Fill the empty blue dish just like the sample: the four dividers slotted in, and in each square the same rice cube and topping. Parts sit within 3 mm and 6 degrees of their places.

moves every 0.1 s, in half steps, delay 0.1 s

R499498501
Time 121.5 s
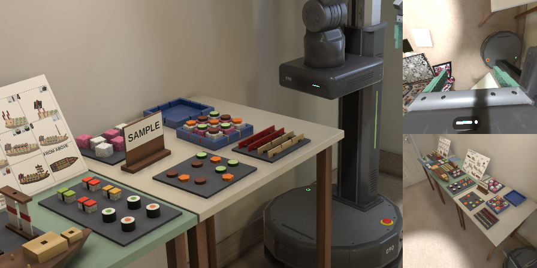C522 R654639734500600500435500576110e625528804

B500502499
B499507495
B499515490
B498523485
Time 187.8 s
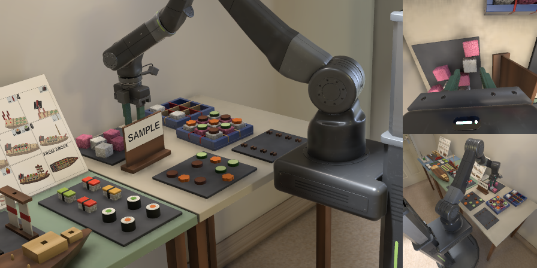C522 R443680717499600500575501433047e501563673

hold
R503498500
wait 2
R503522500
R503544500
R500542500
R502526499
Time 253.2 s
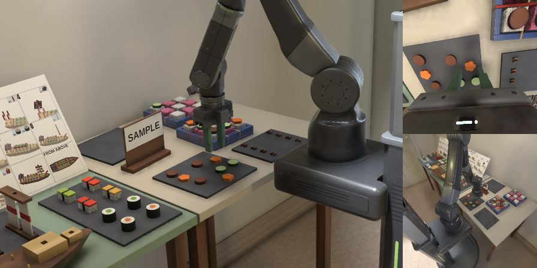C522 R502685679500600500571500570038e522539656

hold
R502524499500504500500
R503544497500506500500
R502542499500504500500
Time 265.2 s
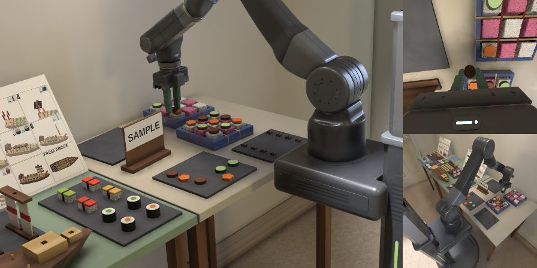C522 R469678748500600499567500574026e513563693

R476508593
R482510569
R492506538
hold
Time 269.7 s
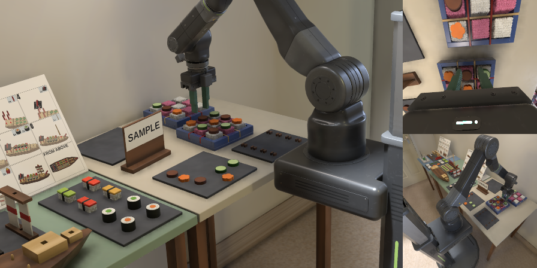C522 R494680739499600500571500571038e525550688

R540498373500496500500
R540502373
R540504373499498498500
R540506373499498498500
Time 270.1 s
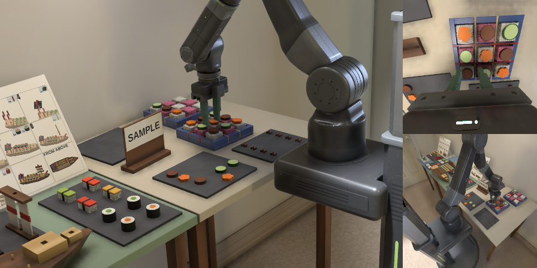C522 R502681711500600501569500572038e528541674

R540508373
R538512374498496501500
R537516378
R533516397
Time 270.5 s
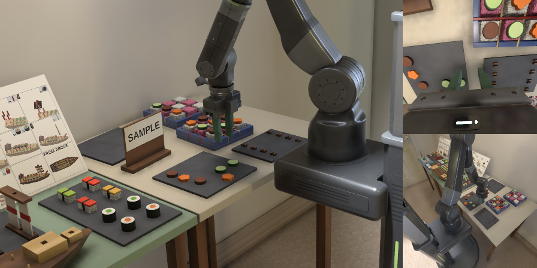C522 R511683683499600501568500574038e527537659

R526514421499498498500
R514510457
hold
R500500500
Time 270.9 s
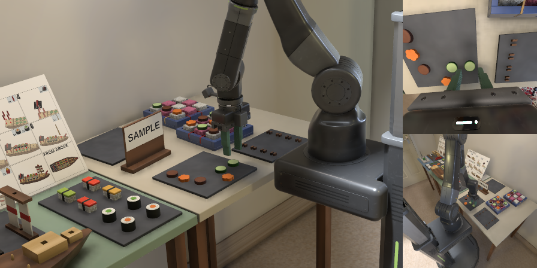C522 R514686672500600500567499574038e524537653

hold
hold
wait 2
R501500502
hold
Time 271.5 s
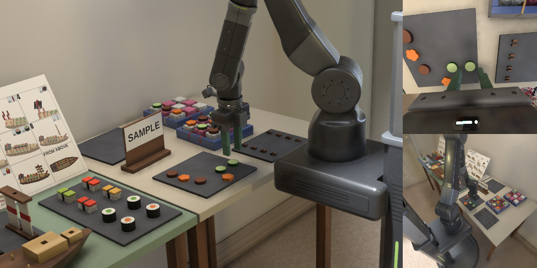C522 R514686672500600500567500574038e524537653

hold
hold
R503522500
R503544500
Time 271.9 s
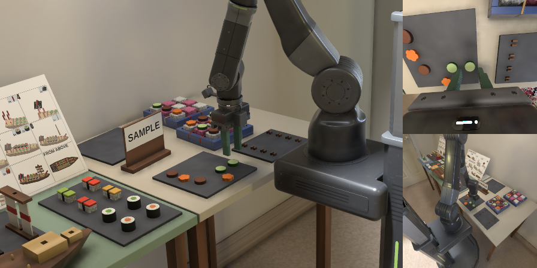C522 R514687672500600500567500574038e522539654

R502542499
R502528499500500500497
R502514499500500503496
hold
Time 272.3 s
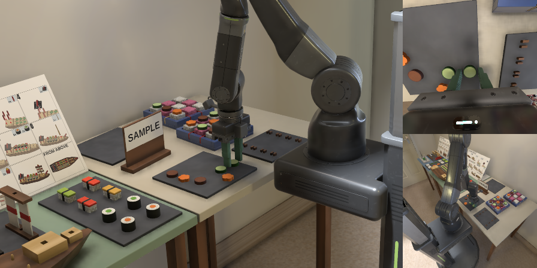C522 R514695672500600500567500574038e514545656

R503500500500500500500
R501500502500500500497
R500500500500500500500
R502500499500500500497
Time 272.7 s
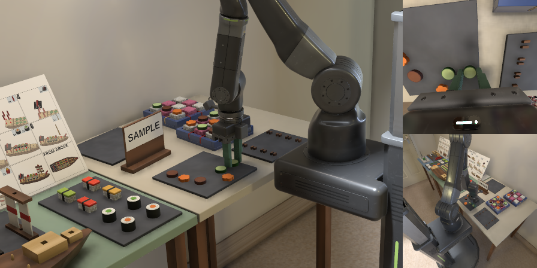C522 R514695672500600500567500574032e513545656

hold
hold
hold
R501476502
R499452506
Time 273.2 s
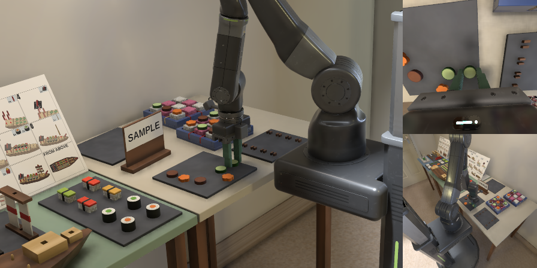C522 R514694672500600500567500574030e516543655

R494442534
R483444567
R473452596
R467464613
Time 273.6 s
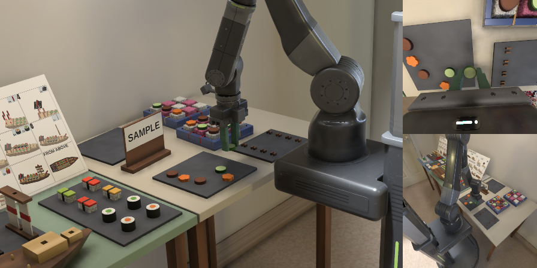C522 R511682683499600500567501574031e530535660

R466474622
R466480625
R466486625
R465490623
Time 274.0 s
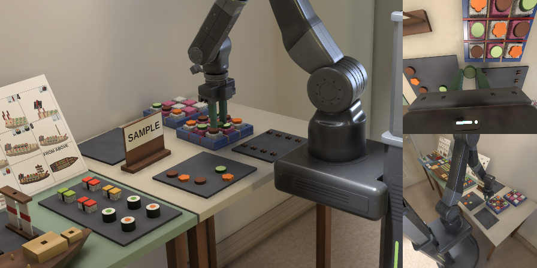C522 R503676710499600499567501574030e531539673

R465492623
R465494623
R465496623
R465498623
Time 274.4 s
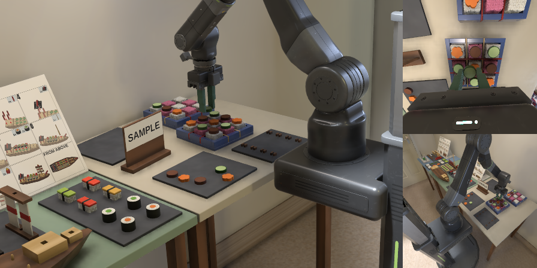C522 R495675737500600499567501574030e527548688

R465502623
R466506622
R466510622
R467514619
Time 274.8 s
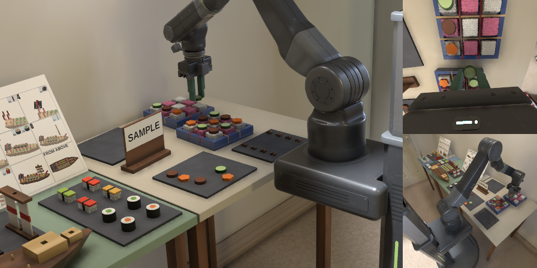C522 R488676765500600499567501574030e523563703

R473520598
R478522570
R488514536
hold
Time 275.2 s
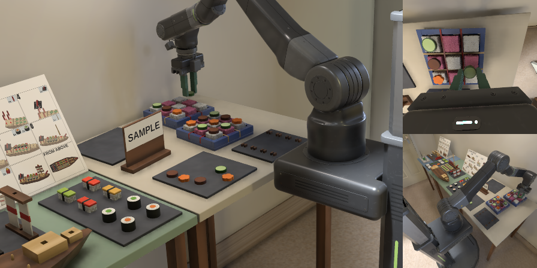C522 R482680785500600499567501574030e520577713

hold
R500496497
hold
hold
hold
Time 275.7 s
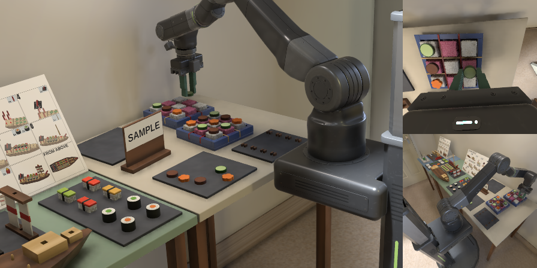C522 R482680785500600500567500574030e520577713

R500498497
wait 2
R500514497
R500530497
R500528497
R500516500500500500508
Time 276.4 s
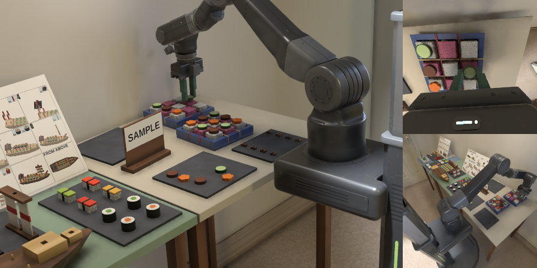C522 R482685785500600500567500574030e519580714

R502506499
hold
hold
hold
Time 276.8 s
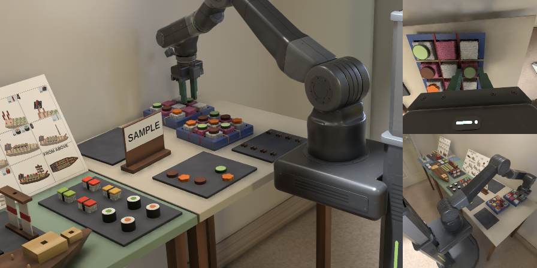C522 R482686785500600500567501574038e519580714

hold
R500478497
R501458492
R508462460
R516478422
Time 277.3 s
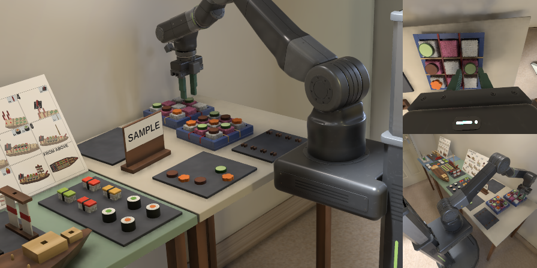C522 R482681781500600500567501574038e520574711

R519486395
R523490384
R523492381
R523496381
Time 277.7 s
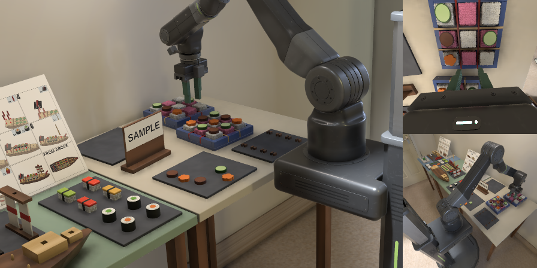C522 R487678757499600500567500574038e522558697

R523498381
R523500381
R523502381
R523504381
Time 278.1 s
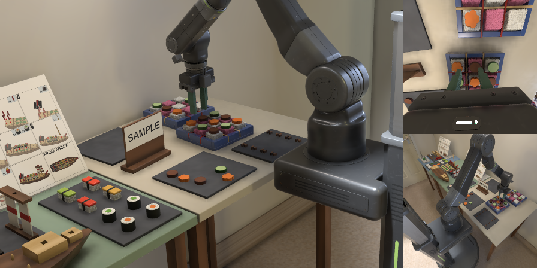C522 R492679731500600500567500574038e525547683

R523504381
R525504383
R525506383
R522508383
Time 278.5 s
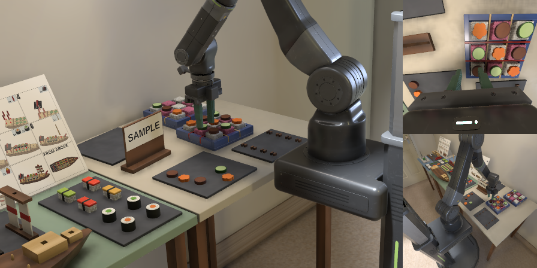C522 R497680705500600500567500574038e525540670

R522510383
R525512383
R525512383
R523514387
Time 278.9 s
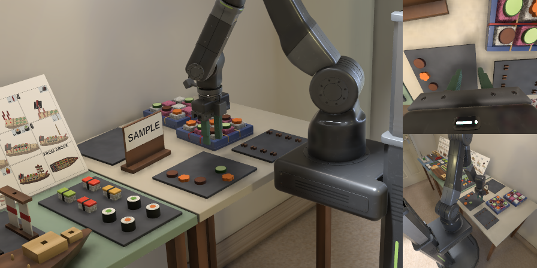C522 R502683679500600500567500574038e524537655

R519514404
R515512428
R509506461
R503502487
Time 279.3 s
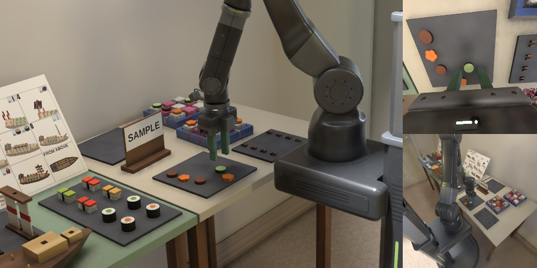C522 R505685663500600500567500574038e522537645

hold
hold
hold
hold
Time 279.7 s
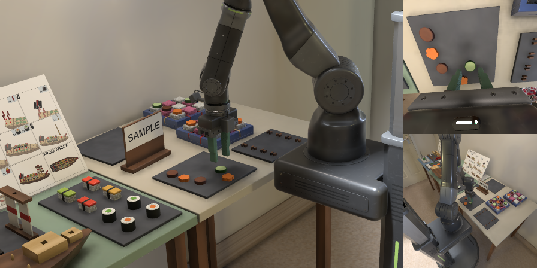C522 R505685663500600500567500574038e522538645

R501500502
hold
R503500500
R503500500
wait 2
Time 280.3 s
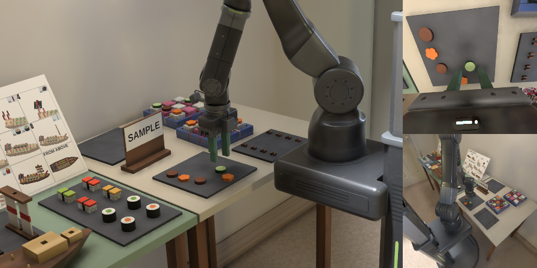C522 R505686663500600500567500574038e522538645

R501522502
R503544500
R500542500
R500526500500500500497
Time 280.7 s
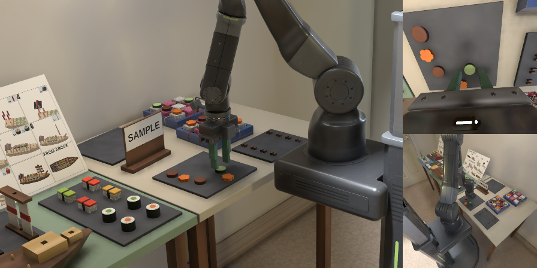C522 R505693663500600500567500574038e514543646

R503514500
R503504500501500502496
hold
R502500499500500500500
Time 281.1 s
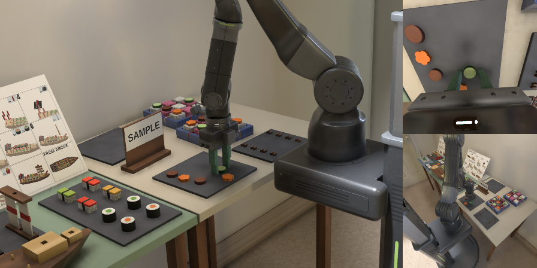C522 R505694663500600500567500574034e512545646

R502500499500500500497
hold
R501498502500500500497
hold
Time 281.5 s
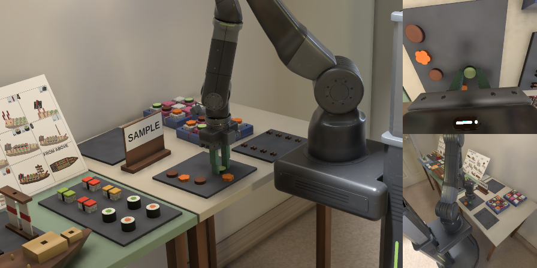C522 R505695663500600500567500574031e511545646

hold
hold
R503476500
R501454507
R493450542
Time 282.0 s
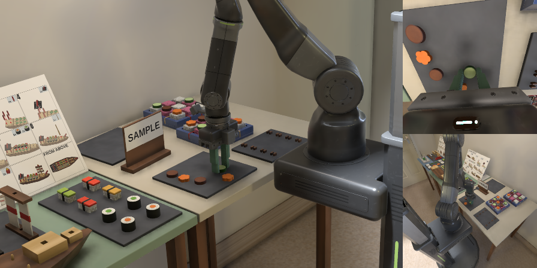C522 R505691663500600500567500574030e517541646

R483460579
R478466607
R473470621
R473476627
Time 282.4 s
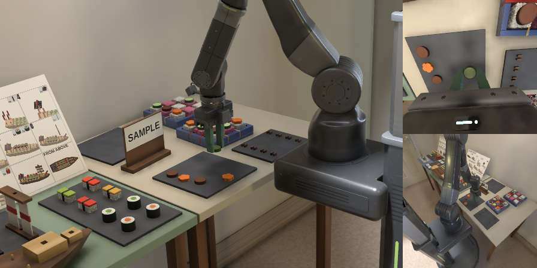C522 R501682682500600500567501574030e525538659

R473480630
R473484630
R473488630
R471492631
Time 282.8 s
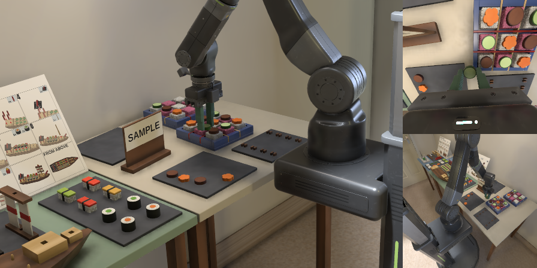C522 R494678710500600499567501574030e526542674

R471496628
R471498628
R471500628
R471504628
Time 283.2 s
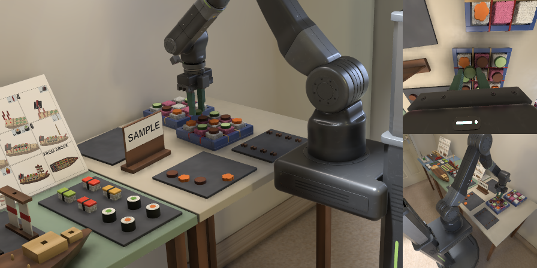C522 R488677739500600499567500574030e523552689

R473508624
R478512604
R483512577
R491506542
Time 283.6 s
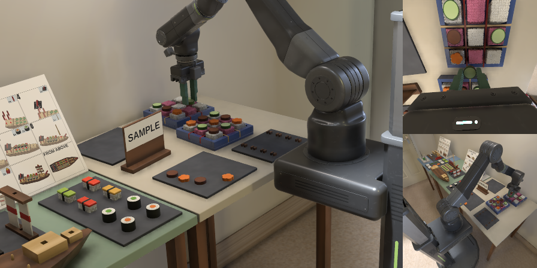C522 R482680764500600499567500574030e519565702

hold
hold
hold
hold
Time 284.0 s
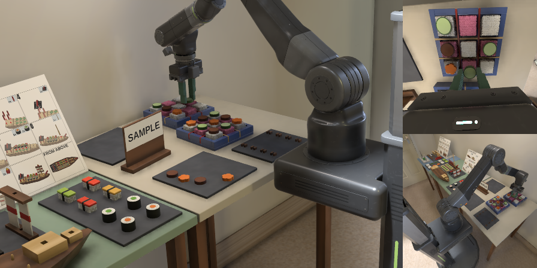C522 R482680768500600500567500574030e519566703

hold
R500498497
hold
R500498497
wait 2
R500514497
R500530497
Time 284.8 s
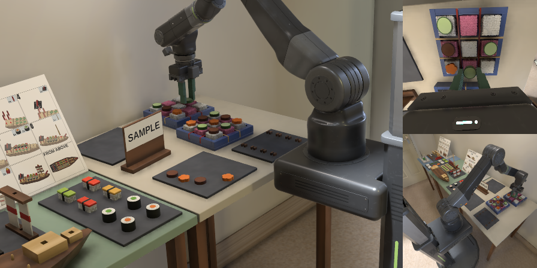C522 R481681767500600500567500574030e519567703

R502530499
R502516499500500500508
R502506499
hold
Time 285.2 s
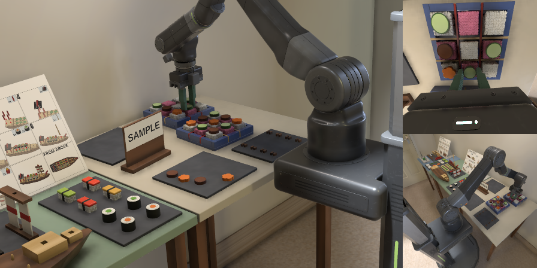C522 R481686767500600500567500574032e518569705

hold
hold
hold
R500476497
R501458492
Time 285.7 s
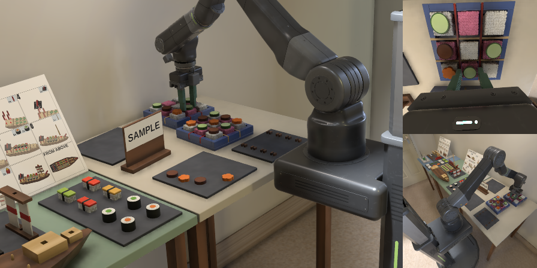C522 R481684767500600500567500574038e518568704

R501462457
R501478421
R501486395
R503492385
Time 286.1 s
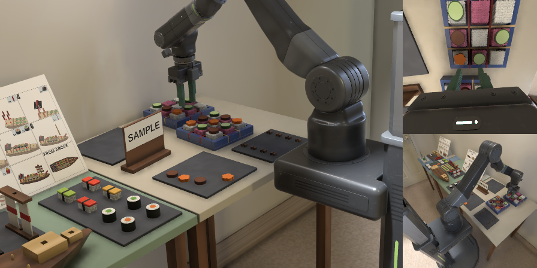C522 R481679752500600500567500574038e520558694

R505496381
R505498381
R503500382
R503502382
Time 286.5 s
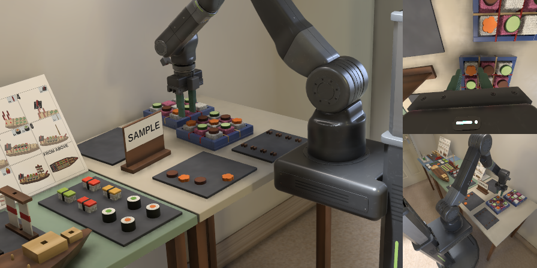C522 R482678726500600501567500574038e520549680

R503504382
R502504381
R498506382
R496508383
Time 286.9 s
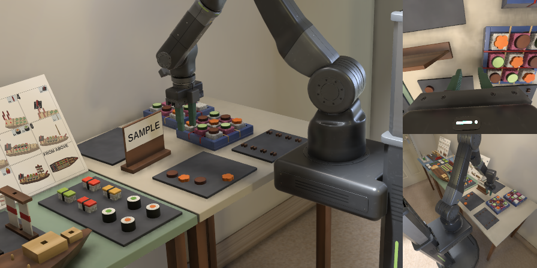C522 R482680700500600501567500574038e519543666

R492510384
R486512384
R478514386
R471514391
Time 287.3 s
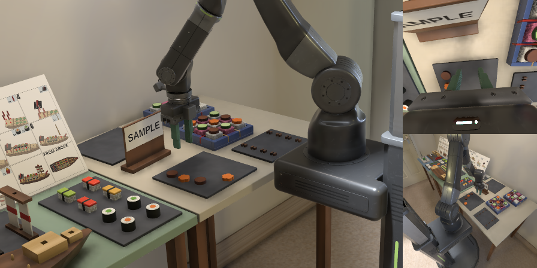C522 R478683675500600501567499574038e516543651

R468514412
R469512438
R480508467
R494502490
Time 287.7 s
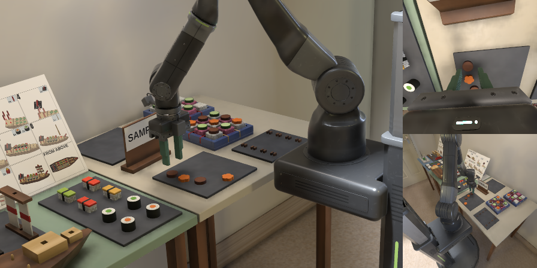C522 R472685660500600501567499574038e512545642

hold
hold
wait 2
R504498502
hold
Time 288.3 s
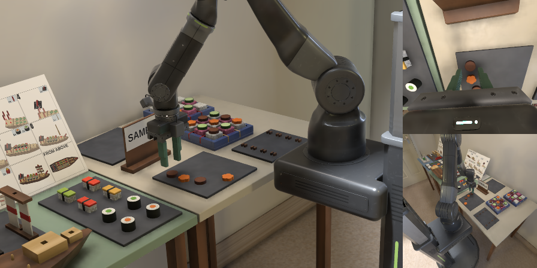C522 R472686660500600500567500574038e512545642

R504498502
hold
hold
hold
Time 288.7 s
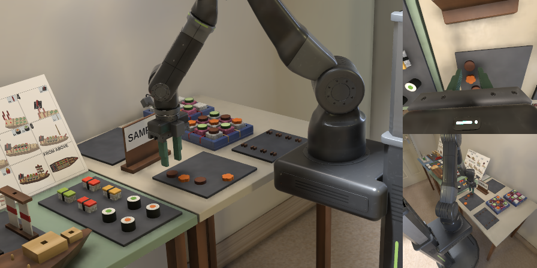C522 R472685660500600500567500574038e512545642

R501522502
R500544500
R502542499
R503526500500500500497
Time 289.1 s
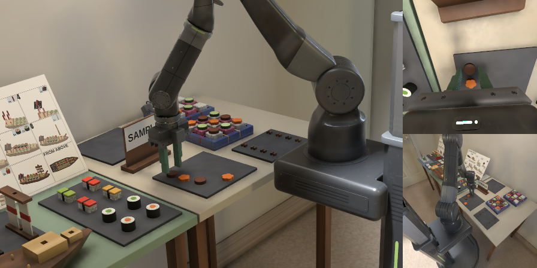C522 R472693660500600500567500574038e506549642

R503512500500500500496
hold
R503500500498500501497
hold
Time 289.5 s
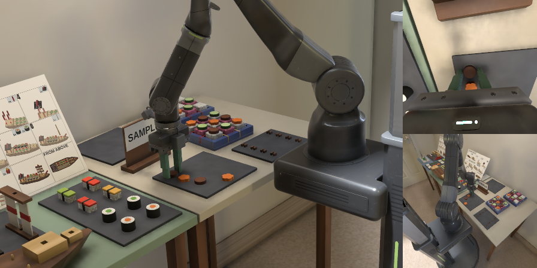C522 R472694660500600500567500574032e505551643

R503498500500500500497
hold
hold
R501500502501500502497
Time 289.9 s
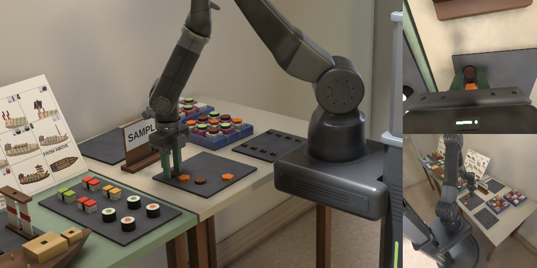C522 R472694660500600500567500574029e505551642

hold
R503498500500500500500
hold
R503498500500500500497
R503496500500500500496
R502476499500500500508
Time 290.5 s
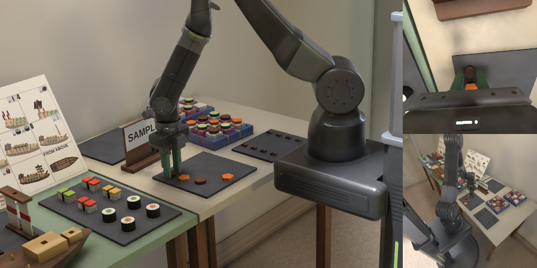C522 R472694660500600500567500574027e505551642

R502456506500500500508
R509456542
R517466582
R519474610
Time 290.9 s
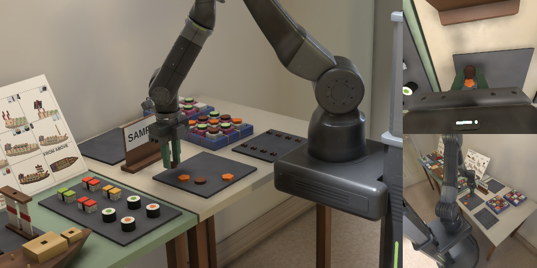C522 R473687666500600500567500574026e512545648

R519476620
R522478623
R523480624
R521484625
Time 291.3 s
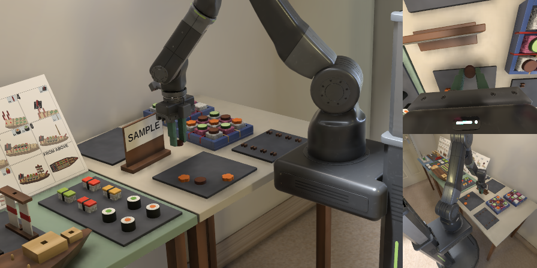C522 R478682693500600499567500574026e516545664

R521486625
R521488625
R520490624
R520492624
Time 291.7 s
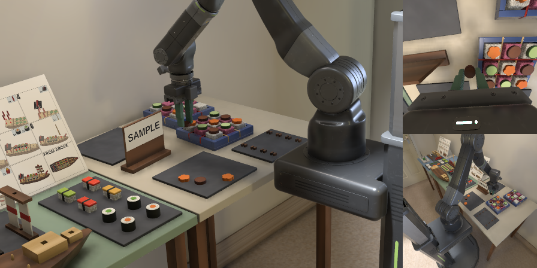C522 R482679721500600499567500574026e520548679

R523494624
R521496625
R520498624
R520502624
